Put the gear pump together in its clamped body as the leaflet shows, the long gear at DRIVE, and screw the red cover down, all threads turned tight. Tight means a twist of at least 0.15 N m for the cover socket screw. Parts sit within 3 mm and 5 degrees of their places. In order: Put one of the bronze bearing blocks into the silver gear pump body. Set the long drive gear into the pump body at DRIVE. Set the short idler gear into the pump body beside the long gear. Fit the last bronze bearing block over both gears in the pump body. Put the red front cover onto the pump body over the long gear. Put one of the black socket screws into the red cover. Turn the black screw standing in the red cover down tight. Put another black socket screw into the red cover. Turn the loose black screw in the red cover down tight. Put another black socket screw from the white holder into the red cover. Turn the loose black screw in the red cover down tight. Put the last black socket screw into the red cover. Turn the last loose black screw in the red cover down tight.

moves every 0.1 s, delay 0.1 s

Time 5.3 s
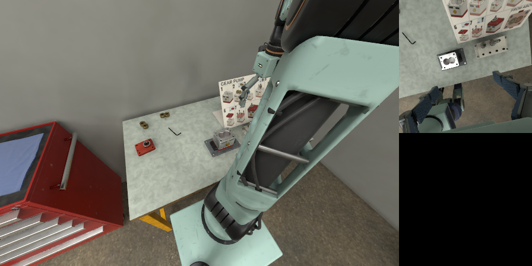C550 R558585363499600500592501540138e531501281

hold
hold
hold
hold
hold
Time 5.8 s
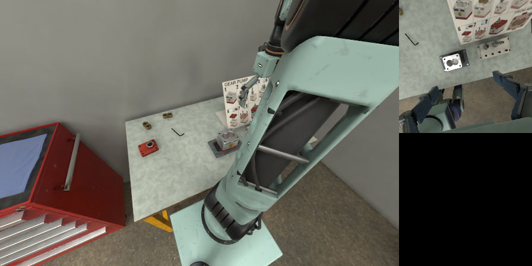C550 R558585363500600500592501540138e529501281

hold
hold
R494502503
R487504507
R475507514500497500500
R465509520500493500500
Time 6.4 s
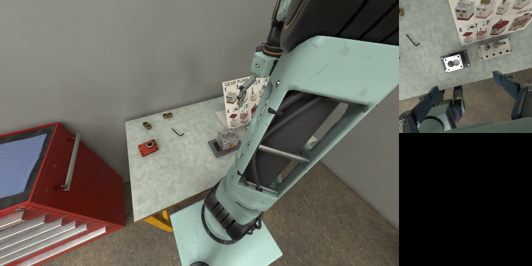C550 R556586364500600500592501540138e529501282

R459512523500490500500
R457513525500488500500
R456514525501487500500
R457514524501486500460
R456514524501485500460
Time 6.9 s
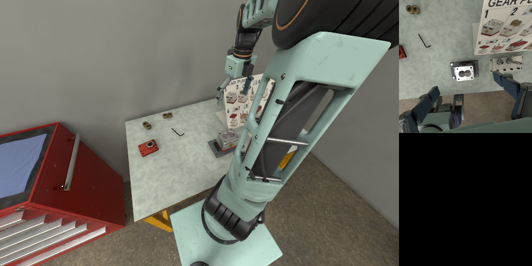C550 R534592376500600499582500557138e531503291

R458515524501484500460
R458515524501483500460
R458515523501483500460
R458515523501483500460e501516532
R459516523501483500467e499517532
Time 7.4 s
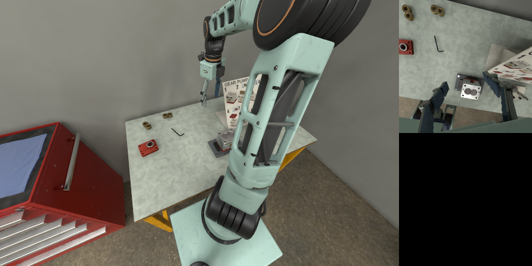C550 R510600389501600500561499579091e532509307

R460516523501482501500
R458517523501481501500
R459518522501482500500
R460518522501483500500
R459520523501483500500
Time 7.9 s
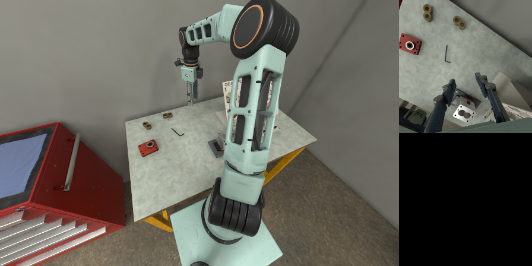C550 R488609401501600501531499595058e528520325

R460521523501483500500
R460521523502483501500
R460522523502485501500
R461524522501486500500
R461527521501486500500
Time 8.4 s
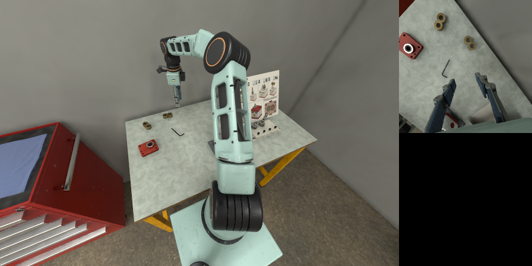C550 R466620414500600502500498600058e515537341

R463529521502488501500
R465532520502490501500
R470534518501493500500
R474537515501495500500
R483534510
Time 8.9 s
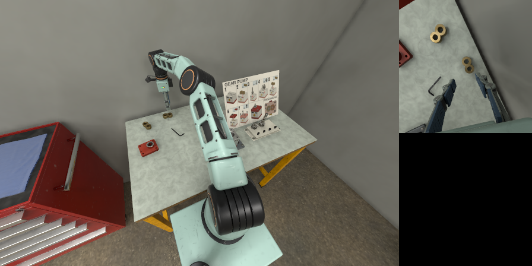C550 R446637424499600502479498598058e496561350

R492528505
R498518503
R499512502
R500506501
hold
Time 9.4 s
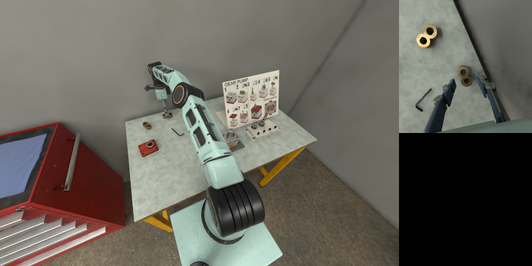C550 R442651427499600503478497597058e489572351

hold
hold
R500503500500498500500
R500506500500495500500
R500511500500494500500
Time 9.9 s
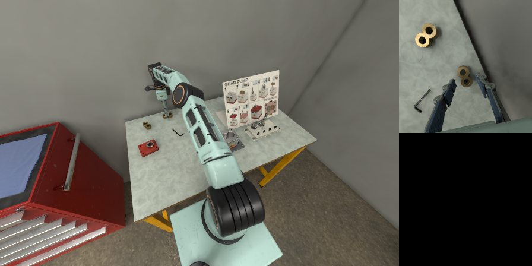C550 R442651427499600503476497597058e489572351

R500514500500494500500
R500513500500496500500
R500510501
R500505500
hold
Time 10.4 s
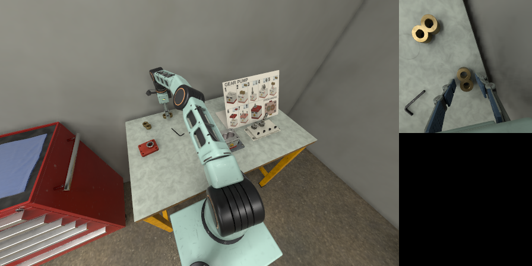C550 R442658427499600503469497595058e490575352

hold
hold
R500500500500500500460
R500500500500500500460
R500500500500500500460
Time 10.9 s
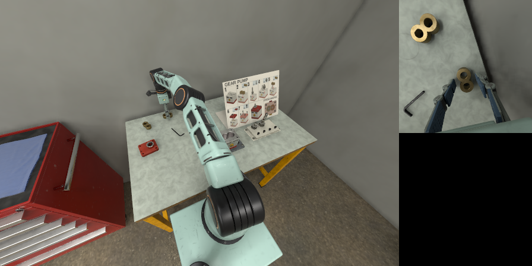C550 R442658427499600503469497595057e490575352

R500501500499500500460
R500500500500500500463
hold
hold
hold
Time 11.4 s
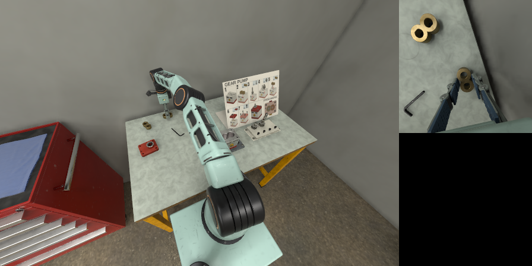C550 R442658427499600503469497595036e490575352

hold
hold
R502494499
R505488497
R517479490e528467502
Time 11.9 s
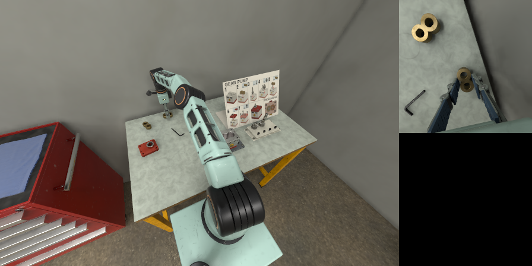C550 R442657426499600503469497595036e491574352

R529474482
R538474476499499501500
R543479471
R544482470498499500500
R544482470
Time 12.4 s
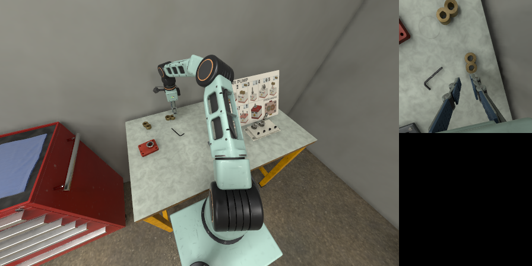C550 R460645415498600504468496595022e511550349

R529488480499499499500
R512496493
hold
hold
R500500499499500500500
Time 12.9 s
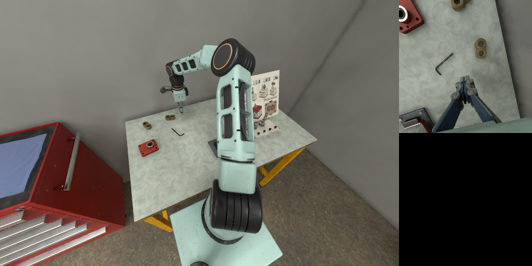C550 R470641409499600503467497594000e522539342

hold
hold
R494499503500500500540
R486498508500501500540
R474499514499505500540
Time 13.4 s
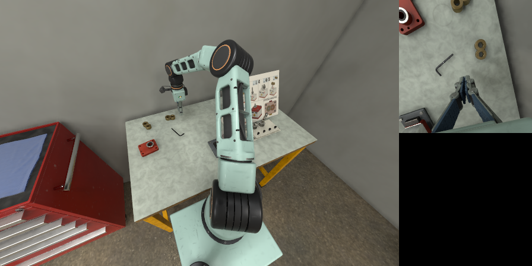C550 R468640410499600502467497594006e521540343

R465501519499509500540
R460506522499511499533
R461512521499511499500
R473519515499508500500
R485522509500505500500
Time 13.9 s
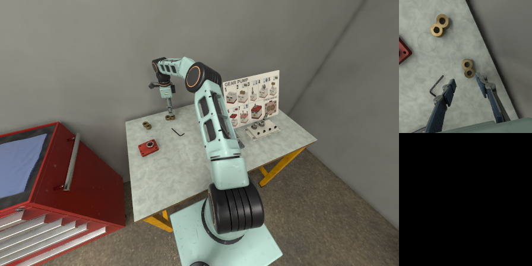C550 R450644419500600499483501599058e503555350

R495518504
R498512501
R500505501
hold
hold
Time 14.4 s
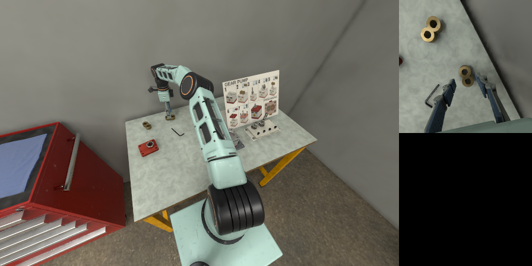C550 R447651421500600499486501599058e497564351

hold
R500504501500498501500
R500508501500496501500
R500512501500496500500
R500514501500497500500
R500513501500498500500
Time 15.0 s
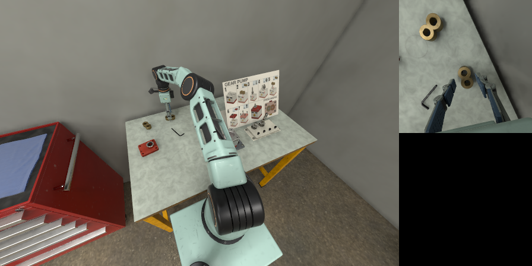C550 R447654421499600499482500598058e497565352

R500509501
hold
R500501500
R500500500500500500460
R500500500500500500460
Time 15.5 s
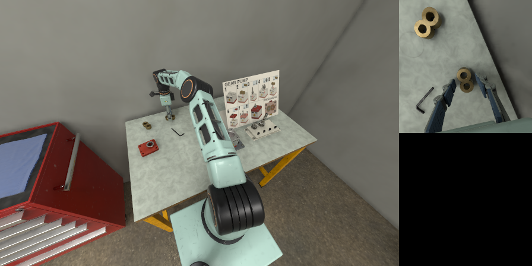C550 R447658422499600499480501598058e497567352

R500500500500500500460
R500500500500500500460
R500500500500500500463
hold
hold
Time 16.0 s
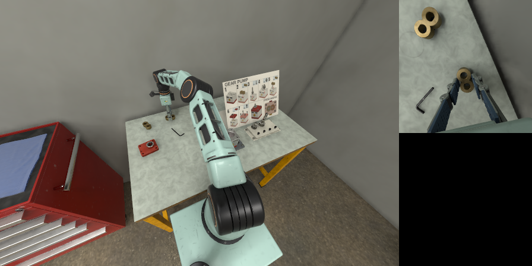C550 R447658422499600499480501598036e497568352

hold
R502494499
R505488497
R515480491
R527475484500499500500
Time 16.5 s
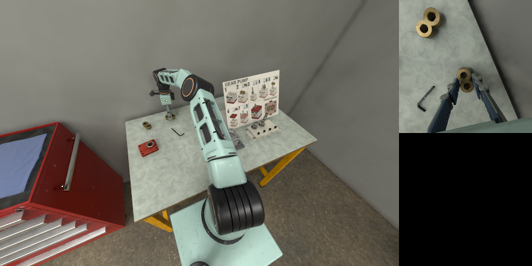C550 R448656421499600499480501598036e498565352

R536474478500498500500e540458490
R540477475499498500500
R542479473499497500500
R541480473499497500500
R542482473499497500500
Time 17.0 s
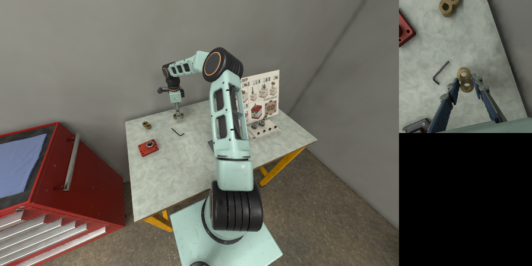C550 R467644410499600500476499597036e518543345

R543483473498496500500
R543484473499496499500
R543485473499496499500
R542485472499496500500
R544486473499496500500e526478469
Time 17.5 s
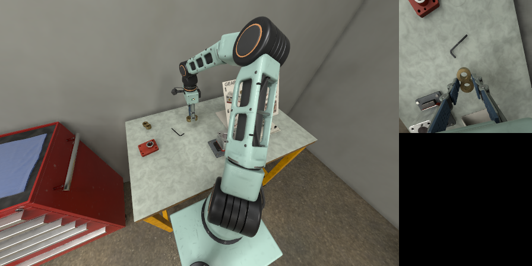C550 R490635395500600500470500595036e535526330

R544486473499497500500e523481468
R543488473499497500500e518482466
R543489473499497499500e514483465
R544489473500497499500
R543491473500497500500
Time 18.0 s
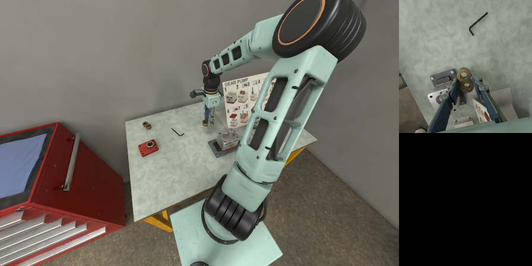C550 R514629380499600500464500593036e546514311

R543493473499498500500
R539496475
R533500479
R522506486
R514511492
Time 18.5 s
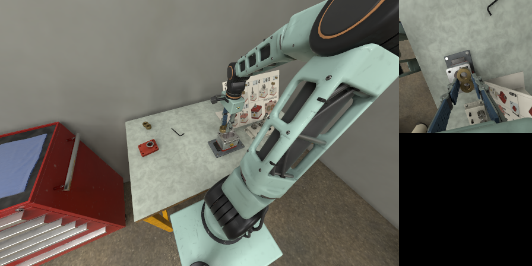C550 R535626367499600500461500592036e549508294

R506511497
R501508499
R500504500
R500501500
R500499500500499500500
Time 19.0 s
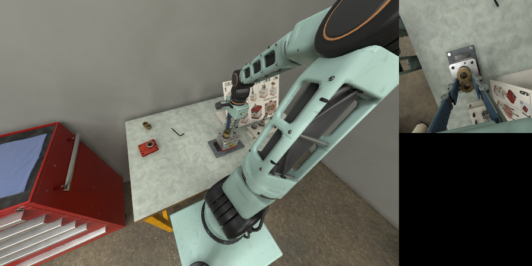C550 R539631364499600499461500592036e551509295

hold
R500499500
R500500500
R500505500
R499510501501500500500
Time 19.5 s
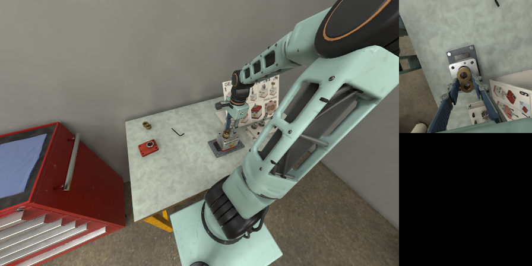C550 R539632364499600499460500592036e551509295

R499512501
R500510500
hold
R500501500
hold
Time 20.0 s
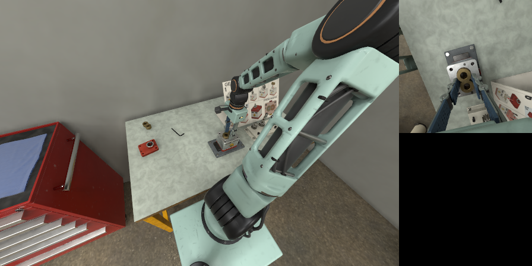C550 R539637364499600500460500592036e552511298

hold
R500500500500500500512
hold
hold
hold
hold
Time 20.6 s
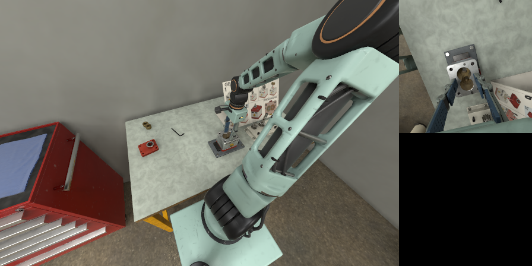C550 R539637365499600500460499592048e552511298

hold
R500494500
R502487502
R512481507
R523478512
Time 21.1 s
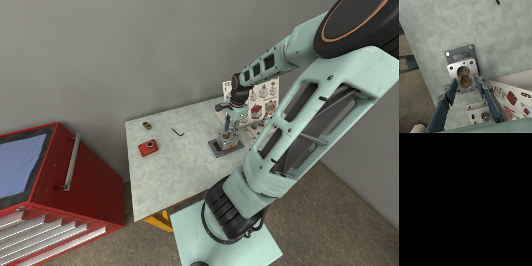C550 R540633365500600500460499592048e552510296

R533478519e515506499
R539481523500500500492
R543485525
R543488525
R544491526
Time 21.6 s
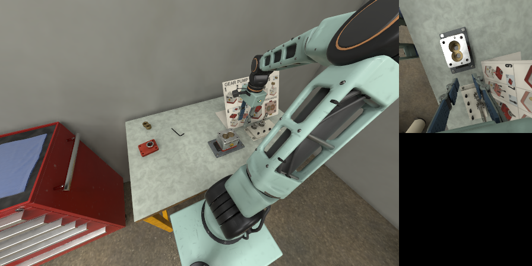C550 R559623377499600500460499592040e559513297

R546494527500499499500
R546497527
R545500526
R544505526
R543510525500500499500e519532523
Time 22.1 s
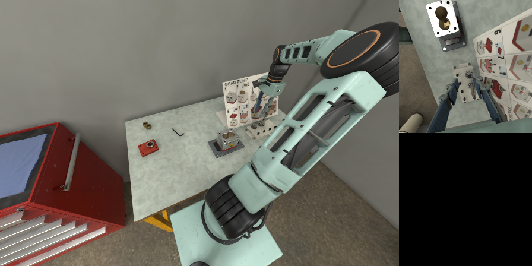C550 R584620391499600500459500591040e570525306

R539518523
R531524518
R519526511
R509525506
R502519503
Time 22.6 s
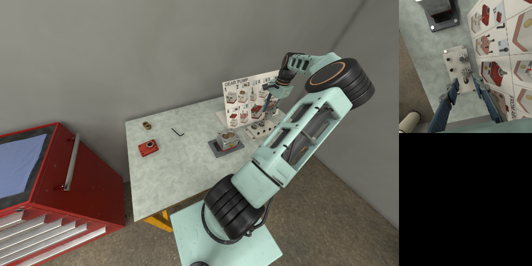C550 R600632400499600499459500591040e578542318

R500511501
R500505500
hold
hold
hold
R500506500
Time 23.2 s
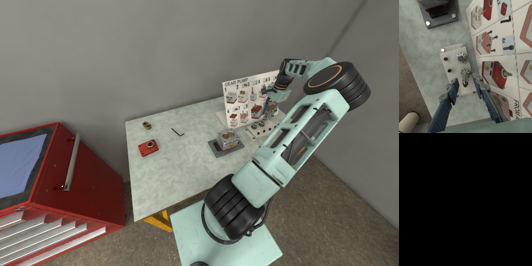C550 R600636401500600500459500591040e579544319

R501512500500501500500
R501513500
R500510500
R500506500
hold
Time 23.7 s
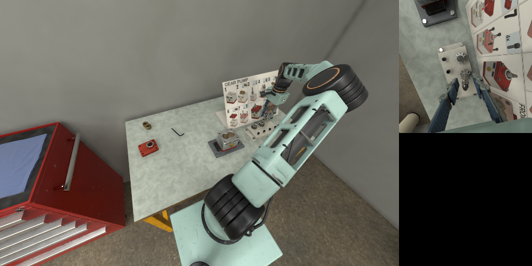C550 R601641401500600500460500592040e580545320

hold
R500500500500501500460
hold
hold
hold
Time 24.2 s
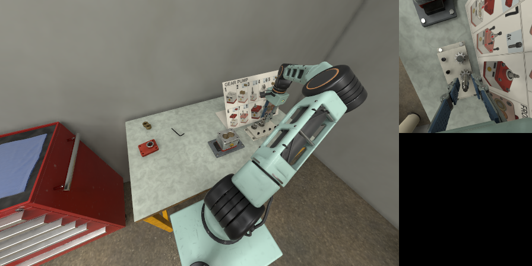C550 R601642401500600500461500592030e580546320

hold
hold
hold
hold
R500493500
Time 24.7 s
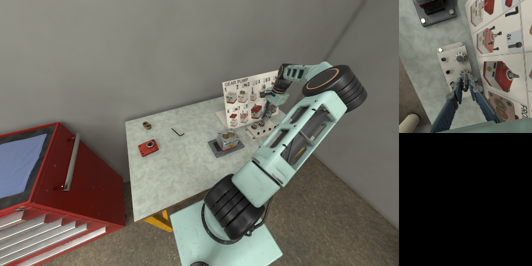C550 R601642401500600500461500592017e580546320

R499485500
R498473499
R495464497
R487458492
R476458486e489471480
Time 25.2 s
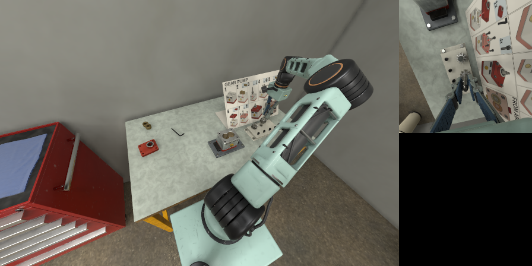C550 R600632400500600500461500592017e577541318

R467464481
R462471478
R458477476
R456482475
R455488474
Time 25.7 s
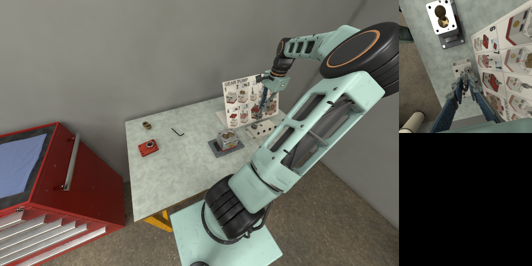C550 R582614390500600500461500592017e569523305

R455492474
R454495474
R454497474e476481480
R453501474
R454504474
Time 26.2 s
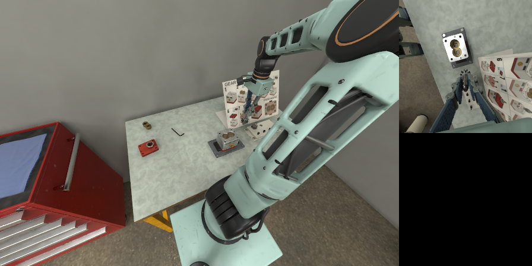C550 R557610376501600500461500592017e554510293

R459508476
R464512479
R474516486
R484518492
R494515497
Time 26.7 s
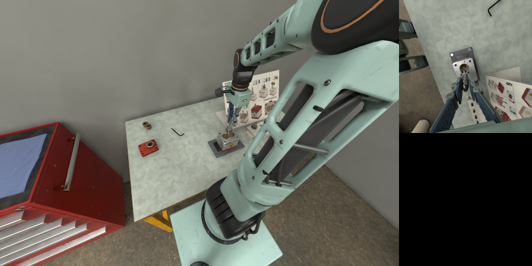C550 R537616364501600500461500592017e542504287

R499509499
R500504499
hold
hold
hold
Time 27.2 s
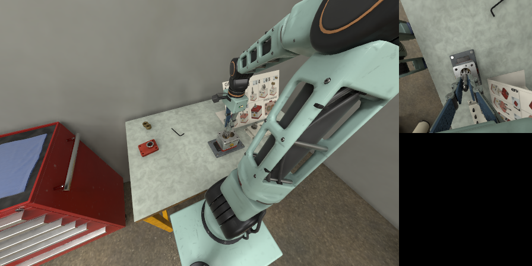C550 R535621363500600499461501592017e543505289

R500504501
R500509501
R500510500500499501500
R500508500
hold
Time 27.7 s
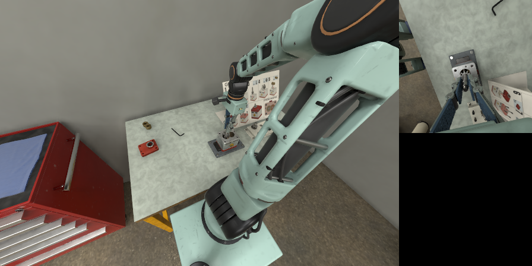C550 R535625363499600499460500592017e545506291

R500501500
hold
hold
R500505500
R500511500
R500515500
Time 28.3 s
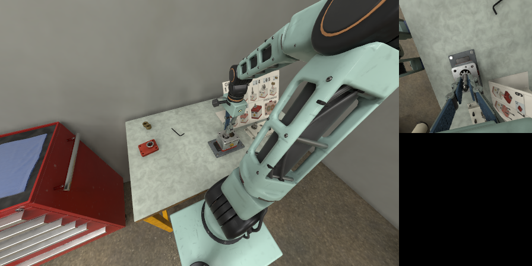C550 R535627363499600500460500592017e547507292

R500517500
R500514500
R500510500
hold
R500500499
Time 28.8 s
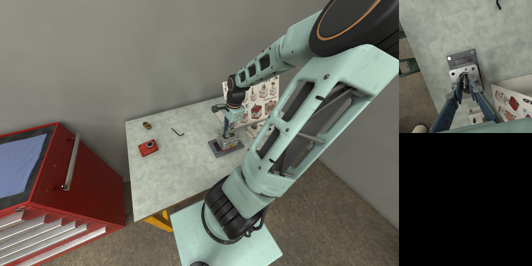C550 R535635363499600499460500592017e550509296

hold
hold
R500500500500500500515
hold
hold
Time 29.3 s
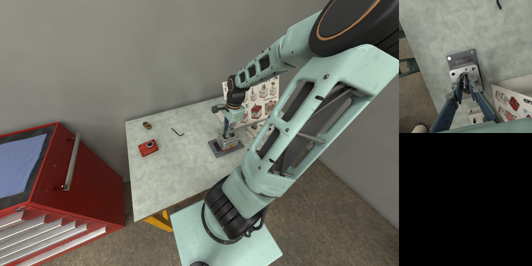C550 R535635363499600500460500592019e550509296

hold
hold
hold
R500494500
R500485500
R500472500e492492484
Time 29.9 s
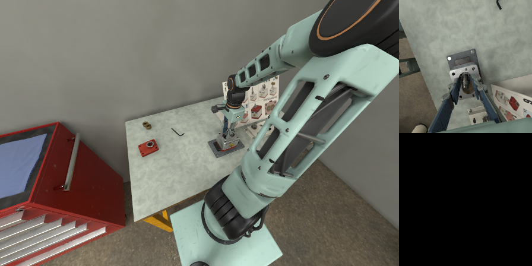C550 R535634363499600500460500592032e549509296

R500461500
R502453501500501500500
R505450503500502500500
R512453508499503500500
R520459513499505501508
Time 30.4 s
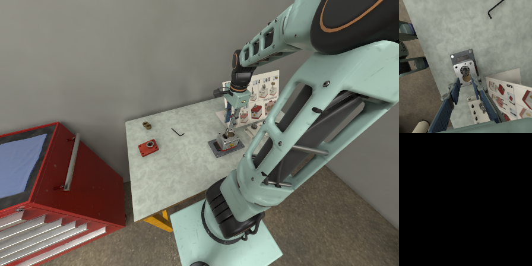C550 R536612364500600500461499592032e540503285

R530473519500506501500
R538487522500506500500
R542502525499506500500e537517522
R543513526500507500500e538520525
R542522525500507499500e533521525
